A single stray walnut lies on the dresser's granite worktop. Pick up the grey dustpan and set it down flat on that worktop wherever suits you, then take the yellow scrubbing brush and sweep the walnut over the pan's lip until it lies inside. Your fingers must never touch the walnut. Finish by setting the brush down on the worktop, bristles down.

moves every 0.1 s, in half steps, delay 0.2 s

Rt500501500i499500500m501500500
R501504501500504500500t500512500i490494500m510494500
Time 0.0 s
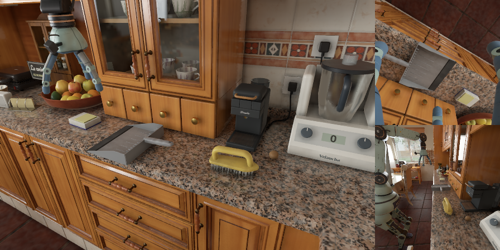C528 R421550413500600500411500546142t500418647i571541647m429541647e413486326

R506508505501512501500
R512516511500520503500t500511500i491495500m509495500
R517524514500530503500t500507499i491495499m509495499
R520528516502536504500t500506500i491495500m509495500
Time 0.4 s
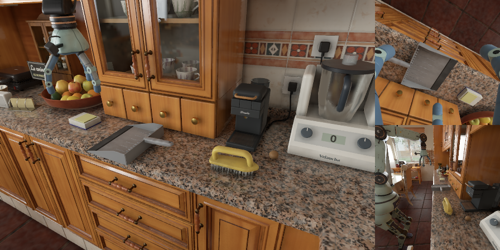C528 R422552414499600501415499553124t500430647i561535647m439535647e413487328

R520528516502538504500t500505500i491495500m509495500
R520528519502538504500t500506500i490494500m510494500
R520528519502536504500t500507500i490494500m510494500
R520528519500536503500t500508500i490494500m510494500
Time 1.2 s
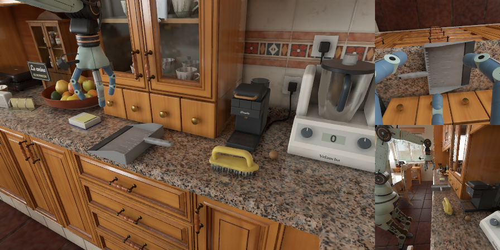C528 R431564422494600504458494591079t500447647i539522647m461522647e416490336

R520528519499538504500t500511500
R520528519500538506500t500503500i494496499m506496499
R522528518500536506500t500512498i482489495m518489495
R520528516499536504500t500505499i494497499m505497499
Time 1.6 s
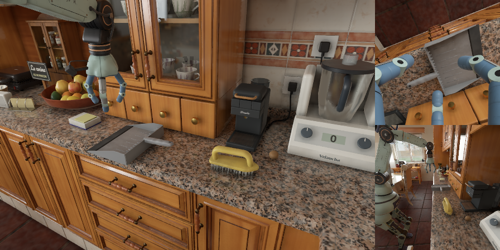C528 R436571426491599505489494599063t500457647i533519646m467519646e419492341

R519528518499536504500t500514497i488493496m512493496
R520528516497536506500t500499501i510506502m491506502
R520528516497536506500t500497501
R519528518497536506500
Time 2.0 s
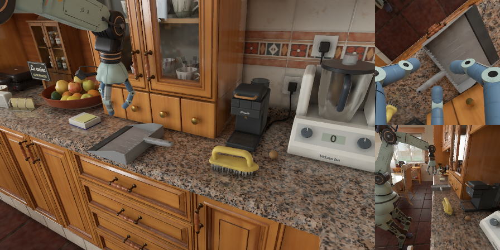C528 R439576430488599506514496599041t500467645i523513644m477513644e422495345

R520528519497538506500i505503501m495503501
R522530518497538506500
R520528516497536506500
R520528516497536506500
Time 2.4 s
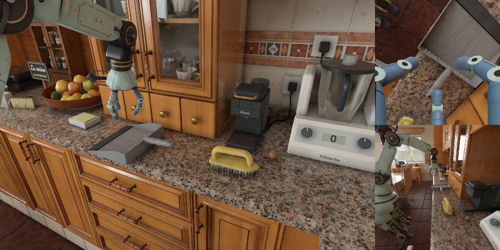C528 R444584434485599507544500590061t500461646i534519646m467519646e425499350

R519530518497538506500
R519532518496536507500
R520536516496536507500
R522548518496536507500
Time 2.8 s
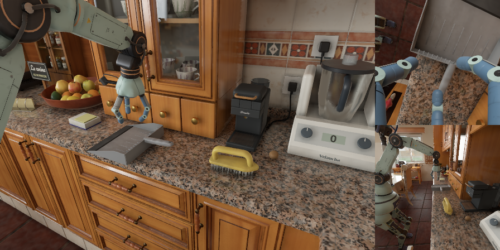C528 R449590438482598509567505574061t500461646i534519646m467519646e428503355

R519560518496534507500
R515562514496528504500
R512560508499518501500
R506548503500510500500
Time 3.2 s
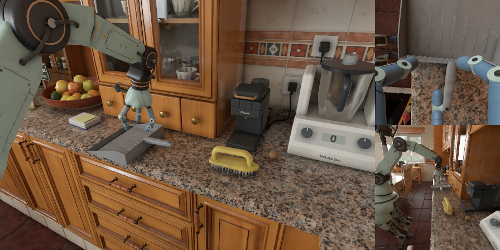C528 R452601441480598510581511557061t500461646i534519646m467519646e432509361

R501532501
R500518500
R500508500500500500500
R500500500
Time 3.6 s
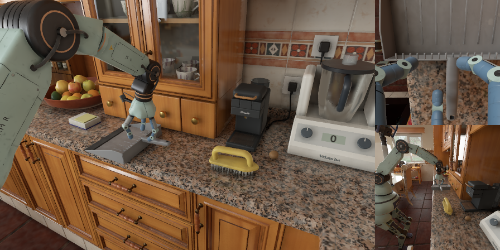C528 R453609442481598511584511553061t500461646i534519646m467519646e434512364

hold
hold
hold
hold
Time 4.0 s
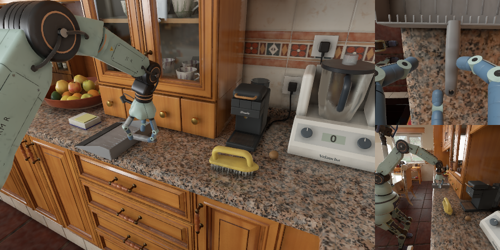C528 R453609442481598511584511553061t500461646i534519646m467519646e434512364

R494500503
R488500508
R475502515500502500500
R464502521
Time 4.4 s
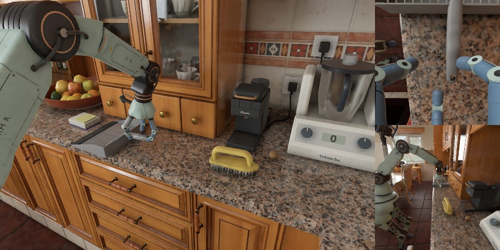C528 R452609442481598511584511553061t500461646i534519646m467519646e433512364

R458502521500504500500
R461500521
R471500517
R483500509
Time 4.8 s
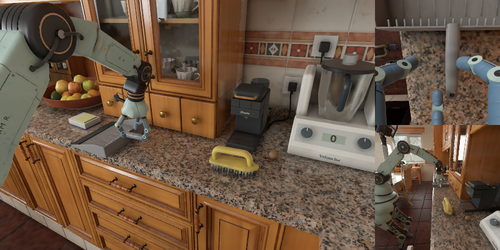C528 R443610448481598511585511551061t500461646i534519646m467519646e430512366

R493500504501502501500
R499500501
R500500500500500500500
hold
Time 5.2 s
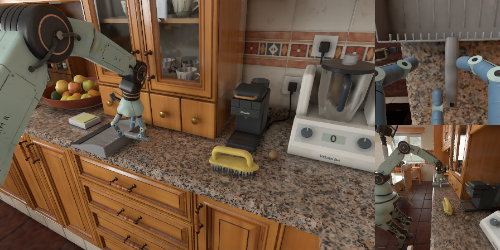C528 R441610448481597512586511550061t500461646i534519646m467519646e429513367

R499502501
R494502503
R489500506
R478500512
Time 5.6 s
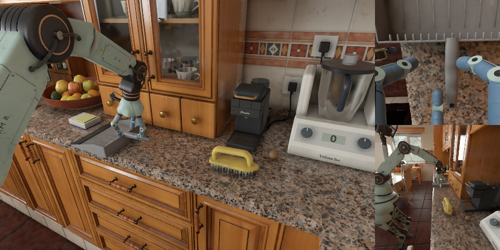C528 R440610449481597511585511551061t500461646i534519646m467519646e429513367

R467500518
R464500521
R465500520
R472500515
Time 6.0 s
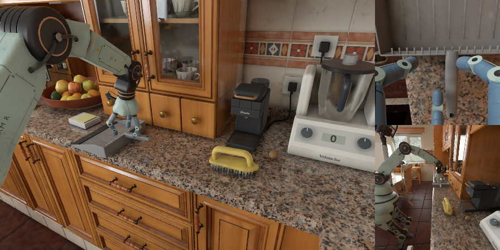C528 R434610453481597511586511551061t500461646i534519646m467519646e426514369

R483500509
hold
R499500501
hold
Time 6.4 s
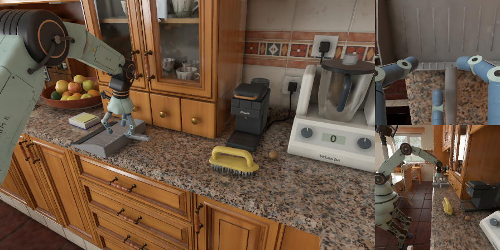C528 R430610455481597511586511551061t500461646i534519646m467519646e425515370

hold
R500506500t500505500i496498500m504497500
R499516499
R499532499i496498500
R499544499t500505500i496498500m504498500
R499548499t500504500i496498500m504498500
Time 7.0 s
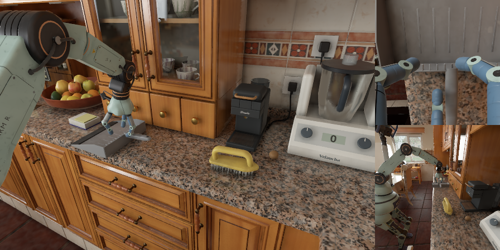C528 R430612455481597511585511551054t500465646i531518646m470517646e425516371

R499544499t500504500i496498500m504498500
R500532500t500504500i496498500m504498500
R500522500t500504500i496498500m504498500
Rt500504500i496498500m504498500
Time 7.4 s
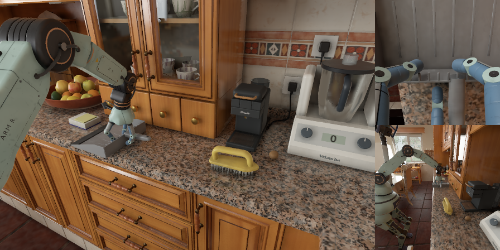C528 R430622455481597511585511551045t500470646i527516646m474515646e425520374

R500504500t500504500i496498500m504498500
Rt500504500i496497500m504498500
Rt500504500i496497500m504498500
Rt500504500i496497500m504498500
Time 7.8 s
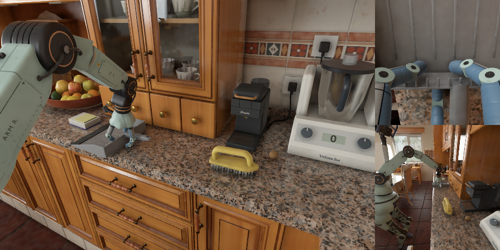C528 R430624455481597511585511551034t500476646i522513646m479512646e425520374

Rt500504500i496498500m504498500
Rt500504500i496498500m504497500
Rt500504500i496498500m504497500
Rt500504500i496498500m504497500
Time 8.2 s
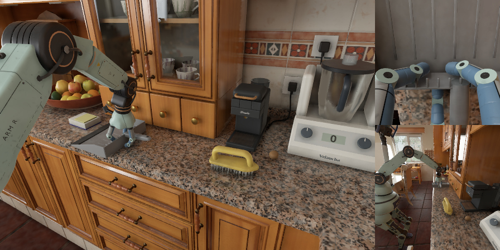C528 R430624455481597511585511551025t500480646i518510647m482510646e425520374

Rt500504500i496498500m504498500
Rt500504500i496497500m504498500
Rt500504500i496497500m504498500
Rt500504500i496497500m504498500
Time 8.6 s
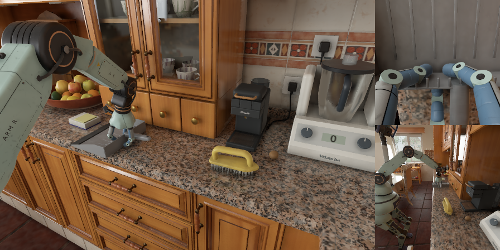C528 R430624455481597511585511551014t500485646i513508647m487507647e425520374

Rt500504500i495498500m504497500
Rt500501500i495498500m505497500
Rt500499500i494498500m501500500
Ri494497499m500500499
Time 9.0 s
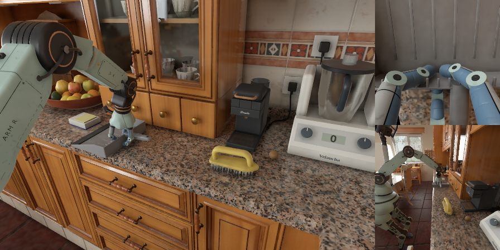C528 R430624455481597511585511551006t500488647i510505647m490505647e425520374

Rt500507497i491496495m509495495
Rt500517492i480490485m521488486
R501498499t500517491i479490484m523487485
R501492499t500516491i479490484m524486483
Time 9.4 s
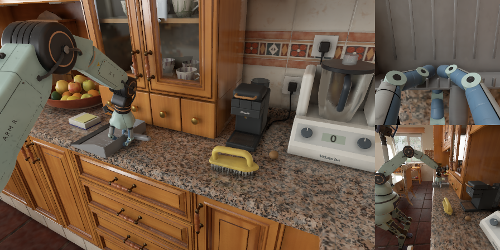C528 R430624455481597511585511551001t500491646i506502646m491505647e425520374

R499486499t500516490i478490483m526485480
R496476493t500517490
R492466488t500518489i476489481m528484478
R494452489t500520487i473487477m531482474
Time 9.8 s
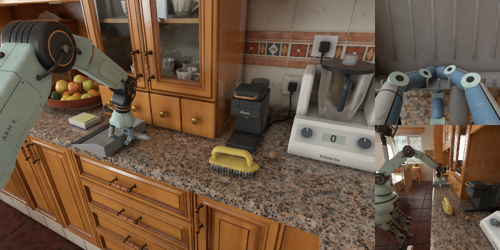C528 R430622454481598511586511551000t500492645i506501646m492505647e425518373

R497444494t500522485i471486474m533481471
R499448499i470486473m533481470
R500458500
R500470500t500522485i471486474m532481471
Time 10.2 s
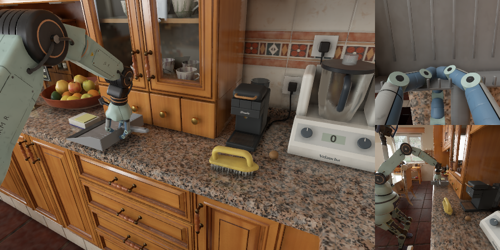C528 R429612452481598511586511551000t500492645i505501645m492505646e424513369

R500482500
R500490500i470487474
hold
hold
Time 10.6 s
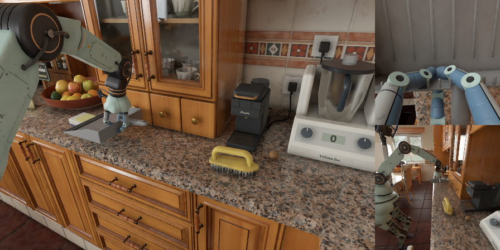C528 R429607452481598511586511551000t500492645i505501645m492505646e423512368

R503500500501494501500
R506502500501486501500
R511502500501474501500m533481470
R514504499501466501500i471488475
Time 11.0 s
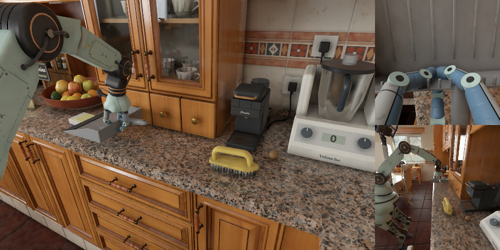C528 R429607452481598511584511553000t500492645i505501645m492505646e424512368

R515506498500464503500
R515504498501464501500
R515504498501464501500i470488475
R515504498501464501500
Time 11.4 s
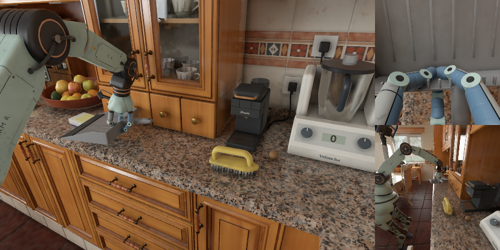C528 R432608452478597505568511572000t500493645i505501645m492505646e426516371

R515506498501464501500
R514506497500464500500
R515504498500464500500
R514504499499462501500
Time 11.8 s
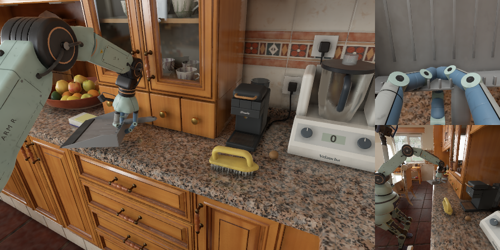C528 R436609451478597499542511590000t500493645i505501645m492505646e428520373

R513502501500464503500i470489475
R514502499501464501500
R514500499500464500500m533481469
R511498502499464501500
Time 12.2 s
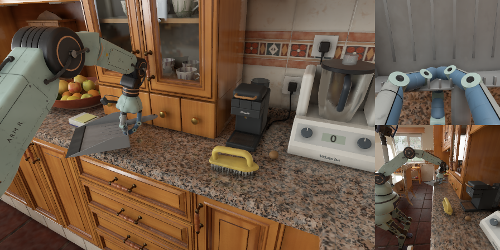C528 R439610451479597493515511598000t500493645i505502645m492505646e429524376

R510500504499464501500i470489476
R511500502501464501500
R511500502501462501500
R513498501499464501500
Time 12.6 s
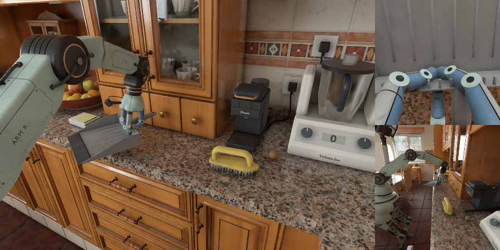C528 R442611451482597487487511599000t500493645i505502645m492505646e430528379

R511498502499464501500
R510500504500464500500i470490476
R510498504500464500500
R510498504499464501500
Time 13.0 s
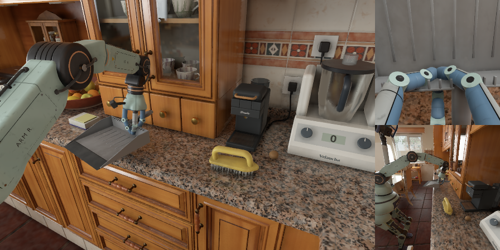C528 R444610452486598483461511591000t500493645i505502645m492505646e430532381

R509500503499464501500
R507500504499462501500
R506498505500464500500
R506498505500464500500
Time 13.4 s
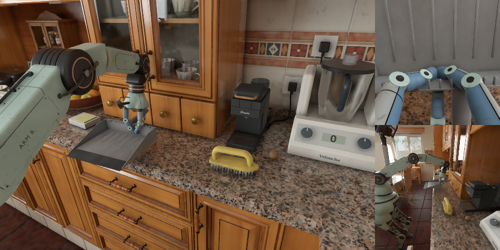C528 R447610452491597480439511579000t500493645i505502645m492505646e429536383

R506498505499464501500
R506500505499464501500
R506500505499464499500i470491476m534480468
R506498505499462499500
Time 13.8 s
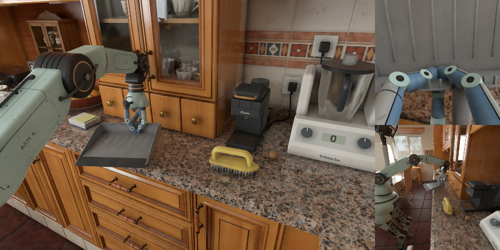C528 R448610454497597478420510559000t500493645i505502645m492505646e428538385

R506498505500462500500
R504500504499464501500i470491477
R504498504497464500500
R502498504499464499500
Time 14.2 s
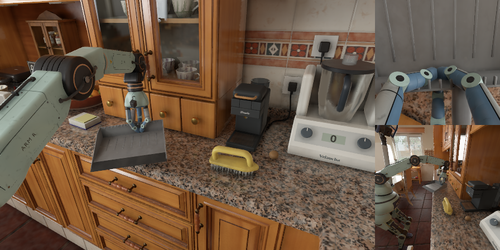C528 R450610455504598478406511534000t500493645i505502645m492505646e427539385

R502498504500464500500
R500498503500464500500
R501498501499464499500
R500498503499464499500
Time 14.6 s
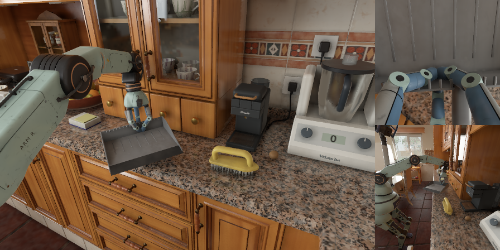C528 R450610456509598480401511507000t500493645i505502645m492505646e426537385

R500498503499464501500
R500498503499464501500
R500500503499464499500
R499504504499464499500
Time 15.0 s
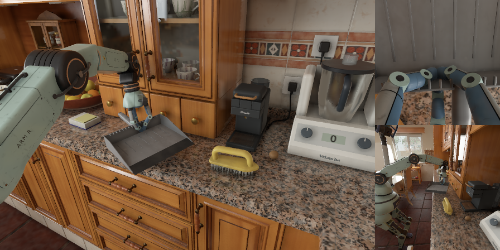C528 R451610457514597483403511479000t500493645i505502645m492505646e424534384

R500512503500464500500
R501524501500468500500
R503538506499480499500t500521486i470492477m534480467
R505548510
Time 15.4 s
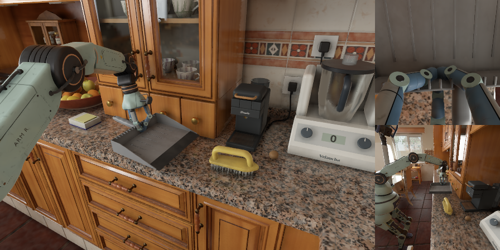C528 R451613458519597488412511453000t500493645i505502645m492505646e423532383

R509540519
R514528524
R511520518
R503514508
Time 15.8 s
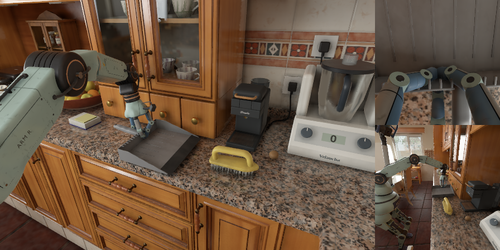C528 R453622461519597488415511448000t500493645i505502645m492505646e424541387

R500508503
R500502500501498499500
hold
hold
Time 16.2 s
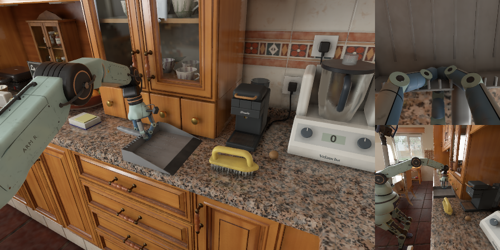C528 R454624463520597489416511448000t500493645i505502645m492506646e425543388

R500500500t500516490i478491484m528483476
Rt500505497i491498496m511494494
Rt500499500i501501500m499500500
R500500500500500500500t500497500i502502500m498502500
Rt500495500i504503500m496502500
Rt500482500i517511499m486508499
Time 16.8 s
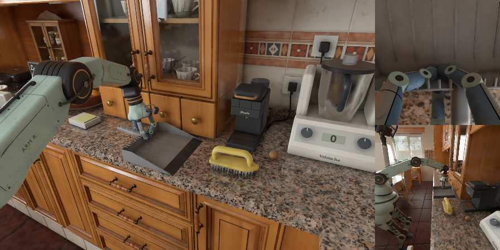C528 R454624463520597489416511448003t500490645i507503646m490507647e425542387

Rt500471500i531520498m472515498
Rt500472501i531519500m473514500
Rt500481501i519512501m482510501
Ri507504501m490505501
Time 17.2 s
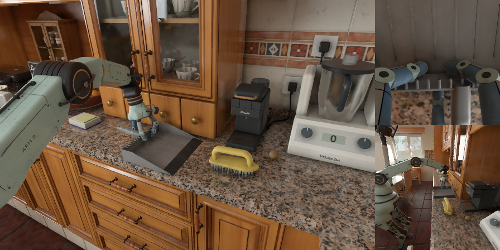C528 R454624463520597489416511448061t500462646i535520646m468519645e425542387

Rm492504501
Rm491505501
Rm490505501
hold
Rm490505501
R500496500m491505502
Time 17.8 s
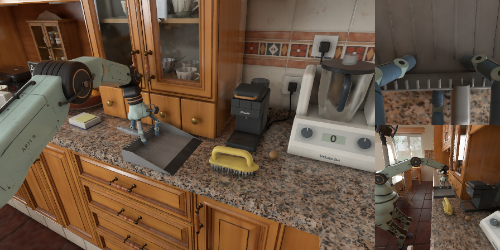C528 R454624463519598489416511448070t500457647i538522646m464521645e425542387

R500486500m490505502
R500466500
R501444499m502499500
R510426493500502500500m506497499
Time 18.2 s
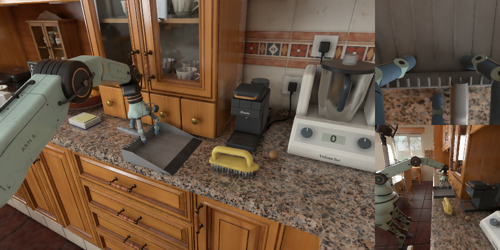C528 R454620463520597489416511447077t500457647i538522646m455525647e425541387

R521418484503506500500m507497499
R533422476508516500500
R540438469511526500500m502499500
R543458466513530501500
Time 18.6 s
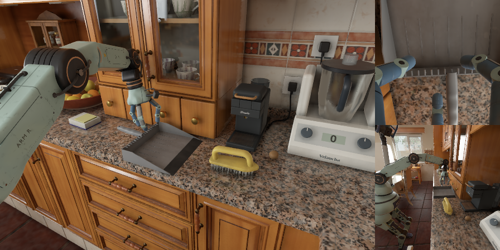C528 R459602459519598492411514456072t500456647i538522646m461523646e426531381

R543474469516532501500
R540486469517532502500
R539492470516534504500
R539494470516534504500
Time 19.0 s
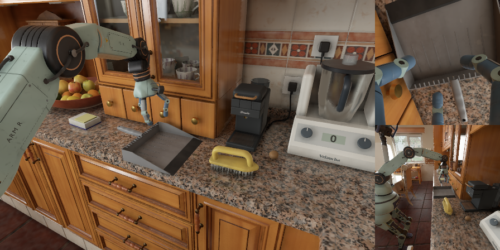C528 R468597452517599500403516480072t500456647i538522646m462522647e430520373

R537498472516534504500
R536498470514534505500
R536498470514532505500
R537498472514532505500
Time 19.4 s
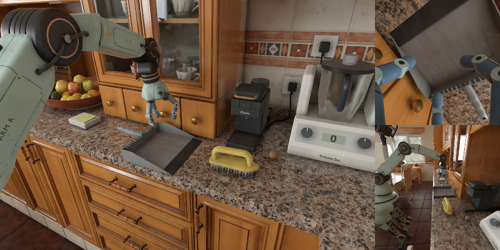C528 R475596446514599506401514505072t500456647i538522646m462522647e433513365

R537498472513532507500
R539498470514534508500
R539498470514534508500
R536498470513532507500
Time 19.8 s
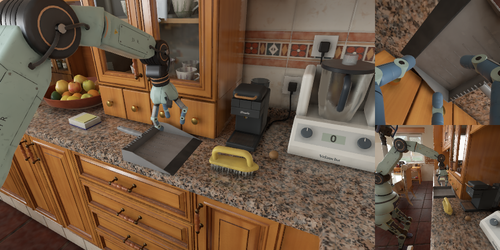C528 R483596440512598514405507531072t500456647i538522646m462522647e436509359

R536498470513532509500
R537498472515534511500
R539498470513534509500
R537498469512532511500
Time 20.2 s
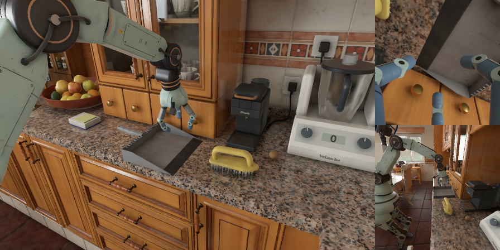C528 R491595434510597522416496554072t500456647i538522646m462522647e439506353

R537498472513532512500
R539500470513532512500
R537500472513532512500
R536498470512532514500
